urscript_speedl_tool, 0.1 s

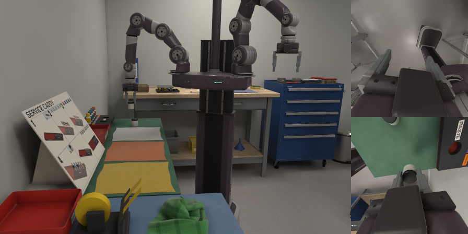R -279 314 1762, 1 100 0, -99 1 -12, 37. L 526 76 1366, 1 100 0, -93 1 36, 94. Base. Camera 431, 0 22 97, 100 -1 0

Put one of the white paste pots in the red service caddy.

speedl(in_tool([0.024, 0.158, 0.003, 0.00, -0.02, 0.00]), a=5) # right
rq_move(170) # right
speedl(in_tool([0.000, 0.000, 0.000, 0.00, 0.00, 0.00]), a=5) # left
rq_move(0) # left
set_base([0.000, 0.000, 0.00])
